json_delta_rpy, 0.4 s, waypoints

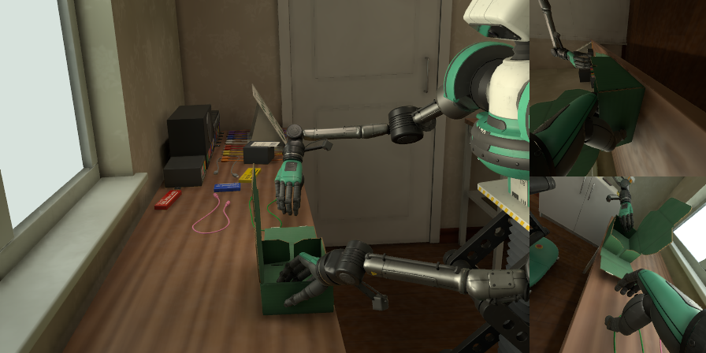R 505 -353 828, 1 8 -100, 22 97 8, 51, tips 15 15 124, 21 81 126, 4 81 125, -12 84 121, -26 82 111. L 544 99 795, 73 -13 -67, 17 99 -1, 4, tips 15 -34 124, 20 -52 126, 5 -52 125, -12 -51 121, -27 -50 109. Base. Camera 572 1081 1371, 1 -96 -30, -100 0 -5

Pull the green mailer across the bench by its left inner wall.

{"right": {"position": {"x": 4.5, "y": 16.7, "z": -51.3}, "rotation": {"roll": -0.5, "pitch": -0.1, "yaw": 1.3}, "grip": 0.60, "thumb": {"thumb_x": -0.1, "thumb_y": -4.3, "thumb_z": 0.2}, "index": {"index_x": 0.8, "index_y": 2.0, "index_z": 0.0}, "middle": {"middle_x": 0.0, "middle_y": 2.2, "middle_z": 0.0}, "ring": {"ring_x": 0.0, "ring_y": -0.2, "ring_z": 0.0}, "little": {"little_x": -1.0, "little_y": 4.0, "little_z": -2.1}}, "left": {"position": {"x": 1.3, "y": -0.1, "z": -0.8}, "rotation": {"roll": 0.0, "pitch": -0.1, "yaw": 0.1}, "grip": 0.00, "thumb": {"thumb_x": -0.2, "thumb_y": -28.7, "thumb_z": -12.2}, "index": {"index_x": -0.8, "index_y": 20.0, "index_z": -9.8}, "middle": {"middle_x": 0.1, "middle_y": 4.2, "middle_z": -2.1}, "ring": {"ring_x": 0.2, "ring_y": 4.0, "ring_z": -2.0}, "little": {"little_x": 1.9, "little_y": -0.1, "little_z": -0.1}}, "base": {"forward": -0.2, "left": -0.2, "turn_left": 0.0}}
